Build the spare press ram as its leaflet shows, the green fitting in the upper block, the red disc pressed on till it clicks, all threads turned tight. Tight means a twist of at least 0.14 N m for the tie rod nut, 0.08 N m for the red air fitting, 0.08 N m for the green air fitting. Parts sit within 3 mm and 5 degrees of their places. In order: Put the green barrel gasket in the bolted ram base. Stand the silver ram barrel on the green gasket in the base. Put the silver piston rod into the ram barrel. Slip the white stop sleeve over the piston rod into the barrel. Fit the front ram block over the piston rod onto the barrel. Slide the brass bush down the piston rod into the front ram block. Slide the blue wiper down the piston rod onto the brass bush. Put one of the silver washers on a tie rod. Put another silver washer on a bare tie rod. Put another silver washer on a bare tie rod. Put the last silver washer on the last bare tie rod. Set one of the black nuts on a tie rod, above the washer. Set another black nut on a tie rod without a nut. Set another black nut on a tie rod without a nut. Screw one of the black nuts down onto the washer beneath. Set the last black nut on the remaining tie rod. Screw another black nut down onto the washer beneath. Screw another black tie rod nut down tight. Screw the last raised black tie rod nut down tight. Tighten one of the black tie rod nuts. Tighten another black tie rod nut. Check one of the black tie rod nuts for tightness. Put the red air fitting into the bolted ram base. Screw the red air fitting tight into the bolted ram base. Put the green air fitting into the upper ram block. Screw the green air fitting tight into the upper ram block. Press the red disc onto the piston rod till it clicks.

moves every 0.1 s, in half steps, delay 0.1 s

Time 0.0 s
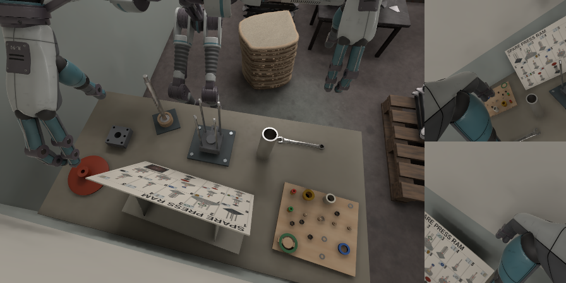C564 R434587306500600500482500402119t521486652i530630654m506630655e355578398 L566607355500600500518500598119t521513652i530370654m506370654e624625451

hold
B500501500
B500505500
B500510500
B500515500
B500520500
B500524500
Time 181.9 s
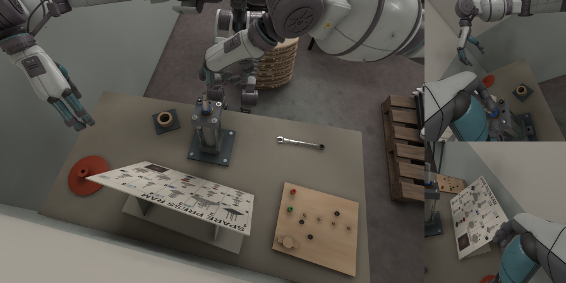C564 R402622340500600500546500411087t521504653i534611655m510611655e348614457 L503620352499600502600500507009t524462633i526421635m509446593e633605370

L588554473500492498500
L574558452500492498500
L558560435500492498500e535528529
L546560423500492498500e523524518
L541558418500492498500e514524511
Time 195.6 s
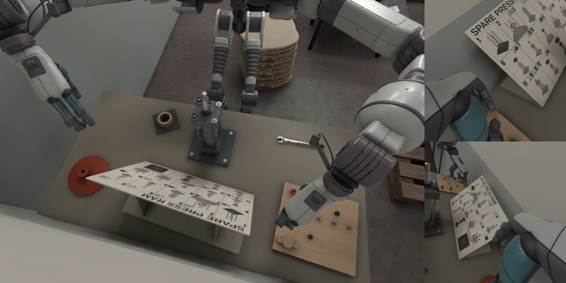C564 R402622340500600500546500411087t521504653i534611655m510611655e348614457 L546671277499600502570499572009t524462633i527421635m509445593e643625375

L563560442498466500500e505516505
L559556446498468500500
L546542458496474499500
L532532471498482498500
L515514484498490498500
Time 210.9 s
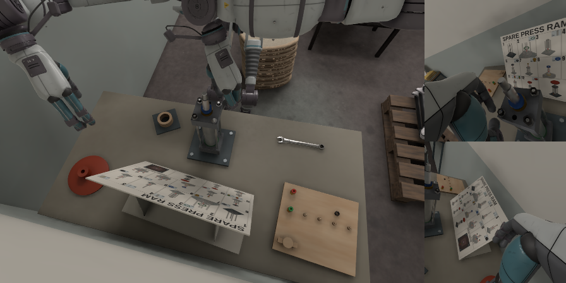C564 R403622341499600500546500411087t521504653i534611655m510611655e348614457 L499638354500600501448499586005t524460633i526424635m509446592e598574364

hold
hold
L499498504
L493498505
L475498491
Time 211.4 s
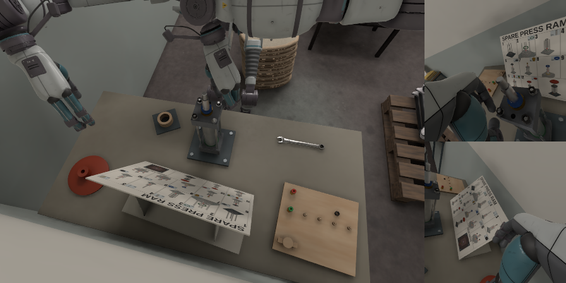C564 R402622340499600500546500411087t521504653i534611655m510611655e348614457 L499638354500600501448499585004t524459633i526424635m509446592e597574364

L462500473
L474502463
L502504468
L532500494
L545498520e544496514
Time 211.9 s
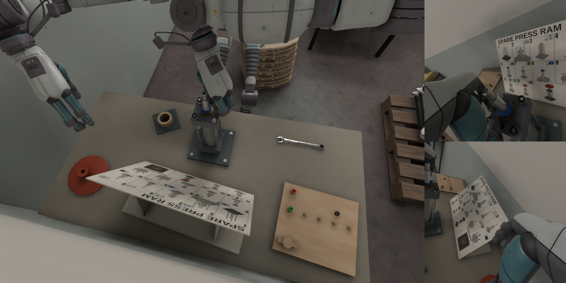C564 R402622340500600500546500411087t521504653i534611655m510611655e348614457 L494638348501600501448499585004t524459633i526424635m509446592e593575362

L530500536
L502500533t496497499
L468502506
L453502479
L472502464
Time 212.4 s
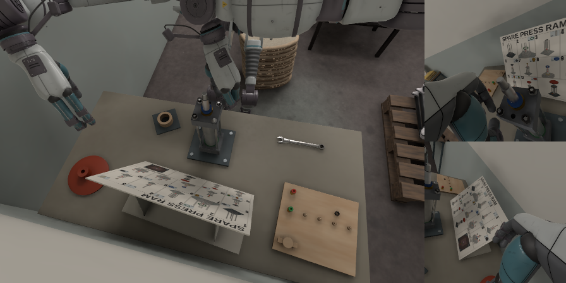C564 R403622341499600500546500411087t521504653i534611655m510611655e348614457 L497638354500600501448499585005t524459633i526423636m509446592e596574364

L504502468t501500500
L536500494e537500509
L547498523
L528500536
L500502533t494496498
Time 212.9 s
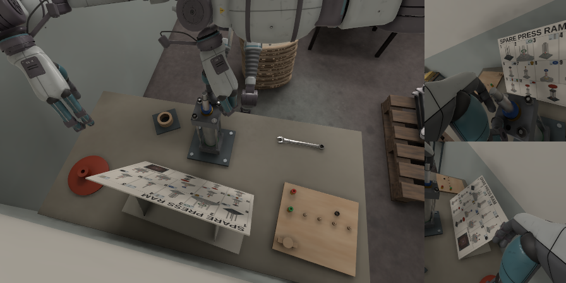C564 R402622340500600500546500411087t521504653i534611655m510611655e348614457 L498638350500600501448499586007t529462635i526424635m509446592e597574364

L468502506t498499499
L455502480
L472500464
L504502468t501500500e510502502
L534500494
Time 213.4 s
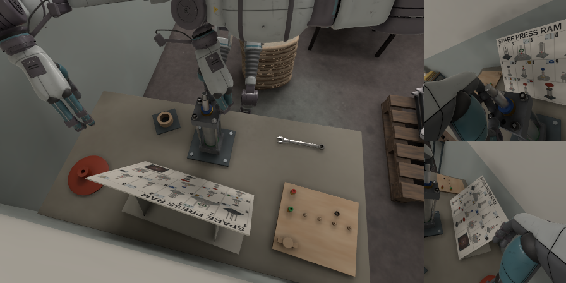C564 R402622340499600500546500411087t521504653i534611655m510611655e348614457 L493638350500600501448499585004t523459633i526423636m509446592e592575362

L545498520
L528500536
L502502533t494496499
L470502507t498499500
L455500480
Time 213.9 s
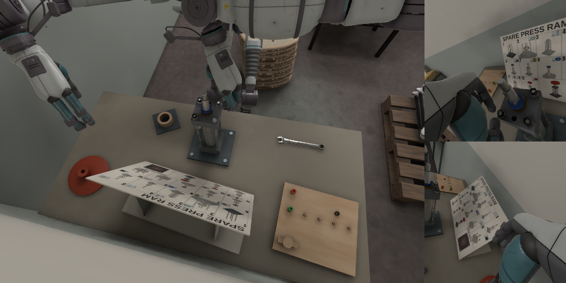C564 R403622341499600500546500411087t521504653i534611655m510611655e348614457 L499638353500600501448499585004t524459633i526424635m509446592e597574364

L472500464t501500500e481500494
L503502470e510502502
L534500494e537502509
L547500521e545500512
L530500534
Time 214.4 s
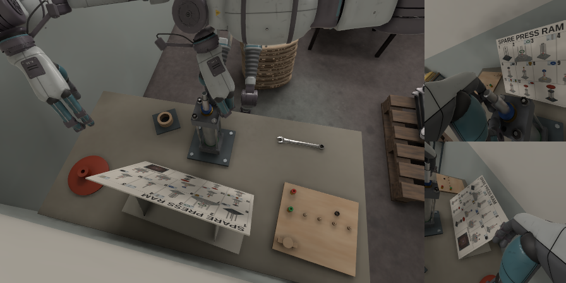C564 R402622340500600500546500411087t521504653i534611655m510611655e348614457 L495638348500600501448499586005t528460634i526424635m509446592e595575363

L509502530t493497499
L495502517
hold
Lt501500500
Lt501500500
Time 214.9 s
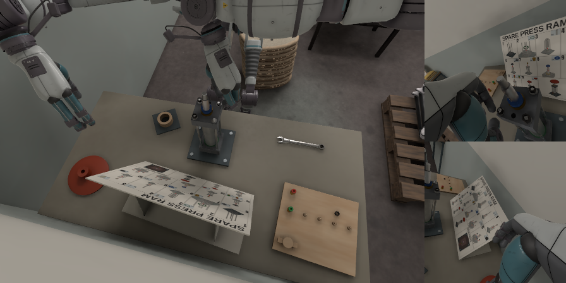C564 R402622340499600500546500411087t521504653i534611655m510611655e348614457 L499638354500600501448499586004t523459634i526424635m509446592e597574364

L502496500
L500482500
L503466494500502500500t500502500i500498500
L519460483500512500500t500503500i500497500
L540466469500524500500
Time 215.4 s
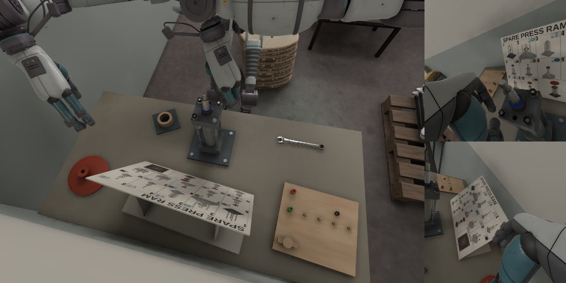C564 R402622340500600500546500411087t521504653i534611655m510611655e348614457 L499635353500600501449499586005t524460634i527424635m509446592e598573365

L562492452500536502500e601528526
L572520440500542502500e617550529
L575542436500544502500e620564534
L572550438500544500500
L572552440500544500500
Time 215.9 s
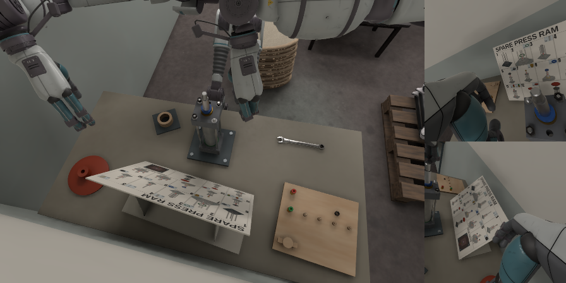C564 R403622340499600500546500411087t521504653i534611655m510611655e348614457 L513635341500600501477499597008t524462634i526421636m509446592e622581371

L572552440498544502500
L574552438497544504500e601570557
L574554438499544504500e589564559
L574554438500542502500e577558557
L572554438500542502500e566556553
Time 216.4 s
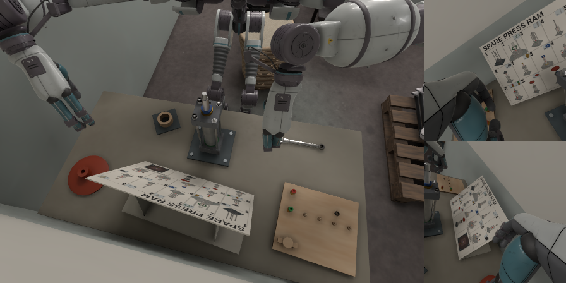C564 R402622340500600500546500411087t521504653i534611655m510611655e348614457 L532648325500600501517499599009t524462634i526421636m509446592e648599383

L572552438498544502500e558550551
L572554438500544502500e547548543
L574552438500544502500e534540535
L573552436500542502500e524534525
L573554436500542502500e516532515
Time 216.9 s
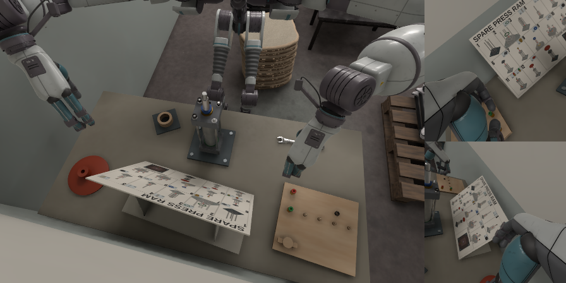C564 R402622340499600500546500411087t521504653i534611655m510611655e348614457 L550661309501600501553499585009t524462634i526421636m509446592e660611394

L572554438500542502500e507530505
L572552438500544502500e497528493
L572552438500544502500e490526486
Re498502500 L572552438500544500500e484530479
L572552440498542500500e475532467
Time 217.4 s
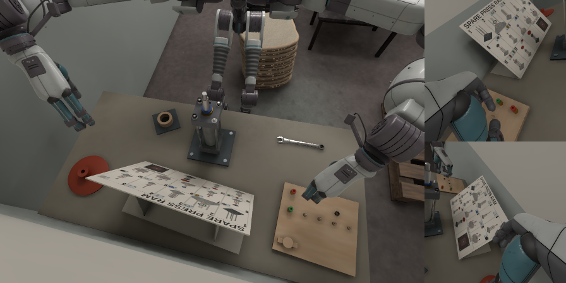C564 R402622340499600500546500411087t521504653i534611655m510611655e348614457 L569675293499600501582500558009t524462634i526421636m509446592e661619394

L565550443498540500500e469532460
L558540448500536500500e466524463
L544530461500528498500
L531522475498518498500
L514514488498510498500
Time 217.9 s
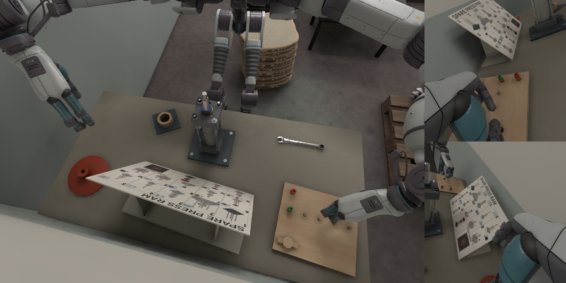C564 R402622340499600500546500411087t521504653i534611655m510611655e348614457 L585686279498600501596501528009t524462634i526421636m509446592e653626385

L505504495
hold
hold
L500514502500498498500
L502528502
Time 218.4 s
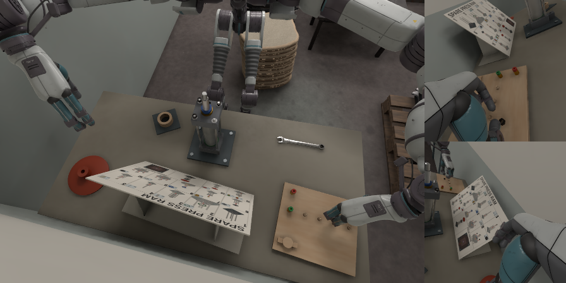C564 R402622340499600500546500411087t521504653i534611655m510611655e348615457 L586688277499600500597501523009t524462634i526421636m509446592e652627383

L502536502
L500530500
L500518500
hold
hold
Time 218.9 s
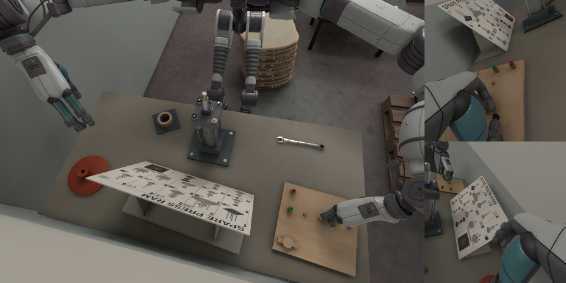C564 R402622340499600500546500411087t521504653i534611655m510611655e348615457 L587695277500600500597500524009t524462634i526421636m509446592e652630383

Lt500497500i500502500
Lt500493500i500505500
Li500505500
Li501505500
Lt500498500i501505500
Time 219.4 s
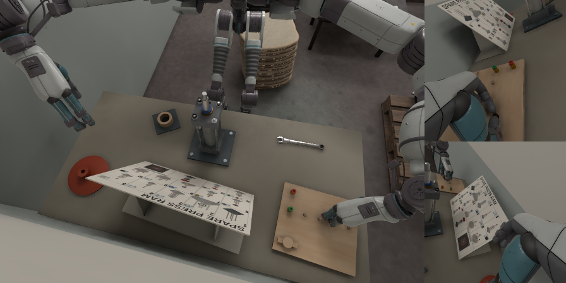C564 R402622340499600500546500411087t521504653i534611655m510611655e348615457 L587695277500600500597500524000t524456634i527426636m509446592e652630384

Lt500498500i501505500
Lt500501499i500501499
Lt500499498i500502498m500500499
Lt500497498i500502498m500501496
Li500503499
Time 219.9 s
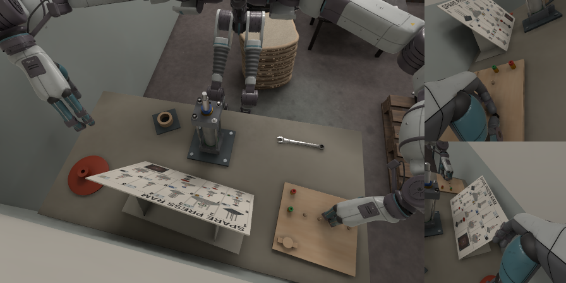C564 R402622340499600500546500411087t521504653i534611655m510611655e348615457 L587695277500600500597500524000t524456633i527429635m509446592e652630384

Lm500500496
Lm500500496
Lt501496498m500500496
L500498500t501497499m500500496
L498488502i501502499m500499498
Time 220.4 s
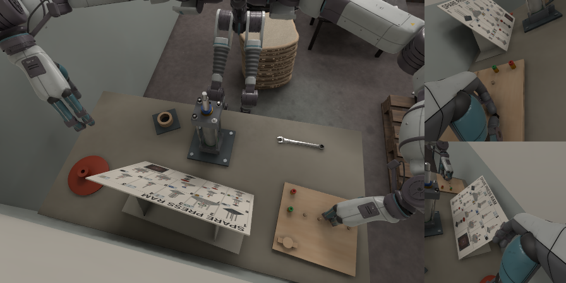C564 R402622340499600500546500411087t521504653i534611655m510611655e348615457 L587695277500600500597500524000t524456633i527429636m509446585e652630384

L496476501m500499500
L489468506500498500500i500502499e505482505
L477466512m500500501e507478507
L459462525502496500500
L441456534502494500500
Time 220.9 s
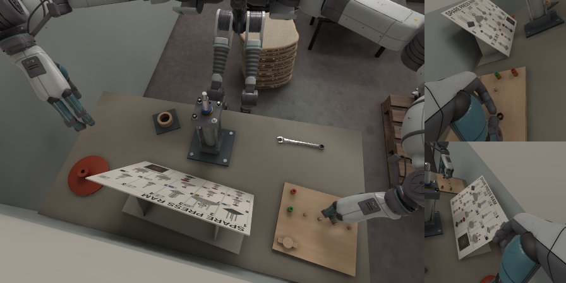C564 R402622340500600500546500411087t521504653i534611655m510611655e348615456 L583688279500600500597500525000t524454633i527430635m509445584e653626384

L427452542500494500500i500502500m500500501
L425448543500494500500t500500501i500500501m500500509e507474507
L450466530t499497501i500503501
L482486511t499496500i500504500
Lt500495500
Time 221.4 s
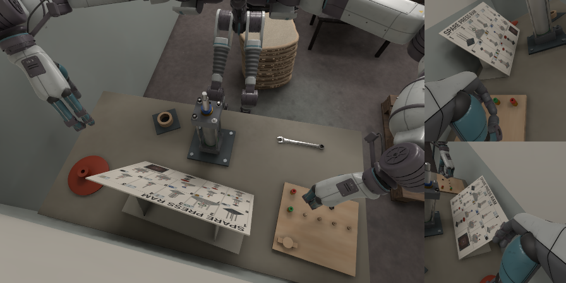C564 R402622341500600500546500411087t521504653i534611655m510611655e348615456 L568677289501600501595499530000t524452633i527432636m509446593e655621386

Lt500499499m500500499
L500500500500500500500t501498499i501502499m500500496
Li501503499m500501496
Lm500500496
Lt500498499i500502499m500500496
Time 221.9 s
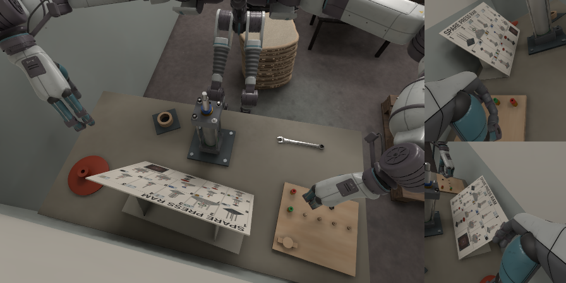C564 R402622340499600500546500411087t521504653i534611655m510611655e348615456 L568677289500600501595499530000t524451633i528434636m509446589e655621386

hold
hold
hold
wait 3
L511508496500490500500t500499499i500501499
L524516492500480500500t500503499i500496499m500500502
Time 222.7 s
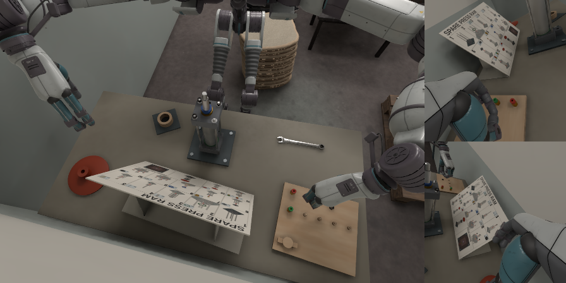C564 R402622340499600500546500411087t521504653i534611655m510611655e348615456 L568677288500600501595499530000t524451633i528434636m509446586e655621386

L541526487500468500500t500509501i499490500m500501504
L550532483500460502500t500512502i498488500m500501505
L554536481498458502500t500508500m499500505
L548532482498460502500e522498526
L537524486498468500500t500501499i500499500
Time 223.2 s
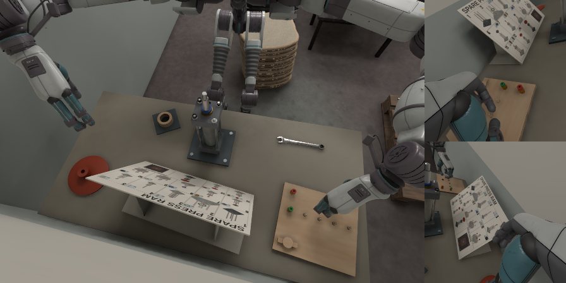C564 R402622340500600500546500411087t521504653i534611655m510611655e348615456 L578684285500600501583500555007t524461634i526422635m509447591e660623392

L526516491498478500500
L515510495500488500500
hold
hold
hold
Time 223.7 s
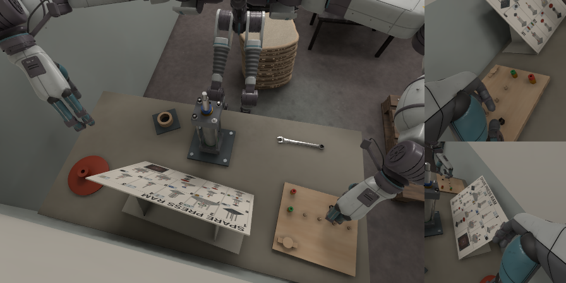C564 R402622340500600500546500411087t521504653i534611655m510611655e348615457 L584688282499600501572500569008t524462633i526421635m508446593e662622395

L498514500498500500500
L498530500
L500536500498502498500
L500530500
L500518500500500500500
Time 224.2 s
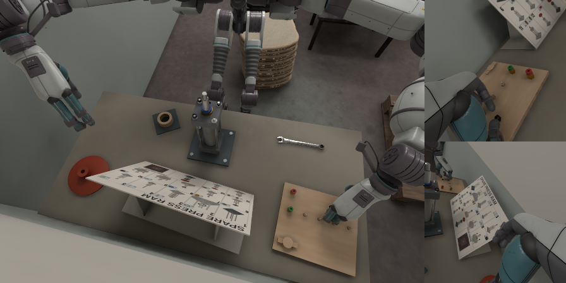C564 R402622340499600500546500411087t521504653i534611655m510611655e348615457 L584693282500600500573500569008t524462633i526421635m508446593e662624395

hold
hold
Lt500498500i500502500
Lt500495500i500505500
hold
Lt500496500i500505500
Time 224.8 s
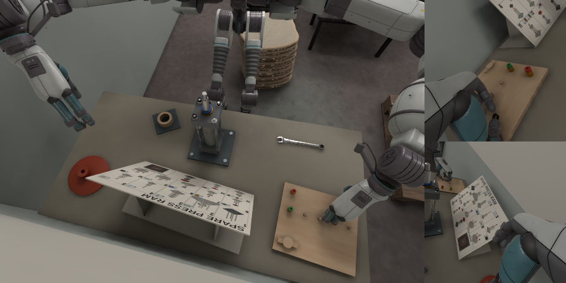C564 R402622340499600500546500411087t521504653i534611655m510611655e348615457 L584695282500600500572500569005t524460633i526423635m508446593e662625395

Li500505500
Lt500498500i501505500
Lt500497500i501505500
Lt500500499i500501499
Lt501498498i501503497m500500497
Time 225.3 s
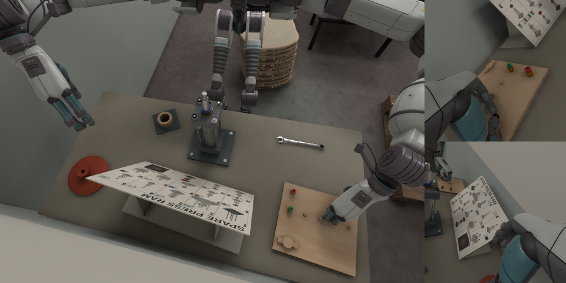C564 R402622340499600500546500411087t521504653i534611655m510611655e348615457 L584695282500600500572500569000t524457634i527429636m508446593e662625395

Lm501501496
Lt501496499i501504499m501500496
Lm500500496
Lm500500496
Lm500500496
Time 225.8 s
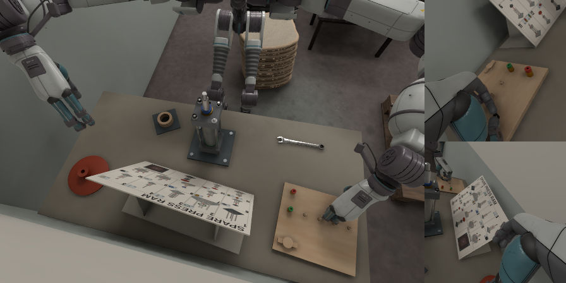C564 R402622340499600500546500411087t521504653i534611655m510611655e348615456 L584695282500600500572500569000t524457633i528430636m509446588e662625395

hold
L500500500i500503498m500500497
L498488502
L495476503m500499497
L486466508
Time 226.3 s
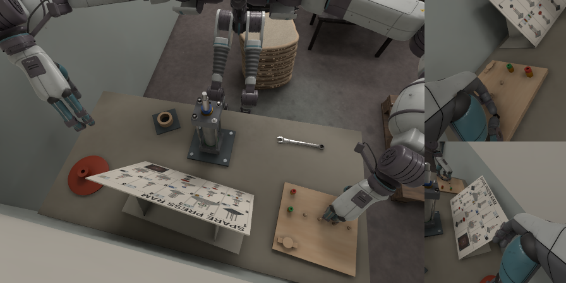C564 R402622340499600500546500411087t521504653i534611655m510611655e348615457 L584694282500600500572500569000t524457633i527430636m509446583e662625395

L473464515500502500500e500482500
L451458526500504500500e498480498
L435454535500506500500e496478497
L421448545500506500500
L416444548500506500500
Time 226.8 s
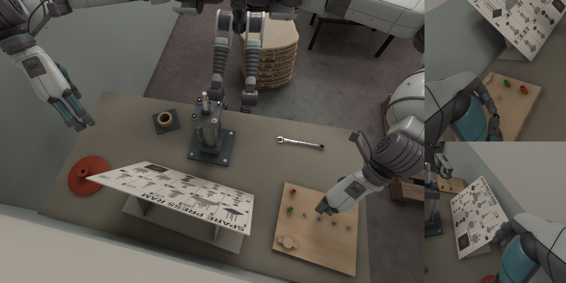C564 R402622340500600500546500411087t521504653i534611655m510611655e348615456 L575684288500600500574500567000t524457633i527430636m509445581e662621395

L416448550502506500500
L415444545502506502500e488476486
L415444545502506500500e485472483
L414444547500506500500e481472480
L414438547500506502500e478472478
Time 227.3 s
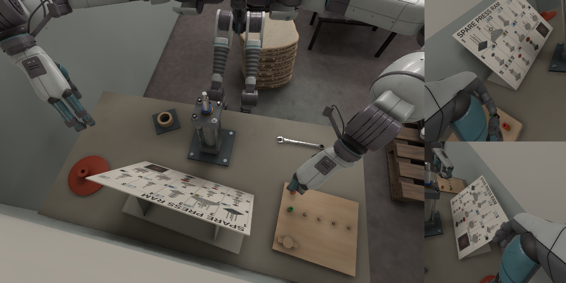C564 R402622340499600500546500411087t521504653i534611655m510611655e348615456 L553670300500600500577500563000t524457633i527430636m509445581e659615391

L416444550502506500500e474472475
L416446548502506500500e467472470
L413444545502506500500e465466469
L415444545502506502500
L414444547500506502500
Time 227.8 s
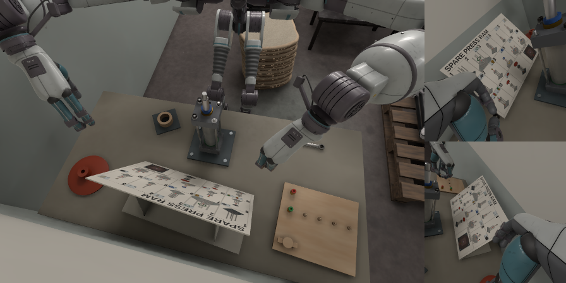C564 R402622340499600500546500411087t521504653i534611655m510611655e348615456 L531655313499600500580500559000t524457633i527430636m509445581e651607384

L416446550500506500500e459464470
L414444547500506500500e453458469
L414444547502506500500e447458468
L414444547502506502500e446460470
L418452546500506502500e444462472
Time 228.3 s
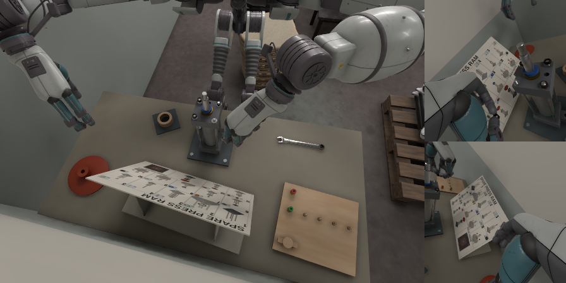C564 R402622340499600500546500411087t521504653i534611655m510611655e348615456 L509640326499600501584500555000t524457633i527430636m509445581e639597376

L427464542e446468474
L446490531500504500500e461480481
L466510518e476498486
L484514507e489504492
hold
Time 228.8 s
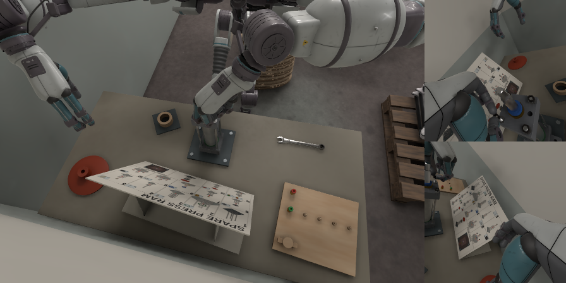C564 R402622341500600500546500411087t521504653i534611655m510611655e348615456 L492634335499600500586500552000t524457633i527430636m509445581e628591370

hold
hold
L500500500502500502500
L502504498506500503500
L505506497509500504500
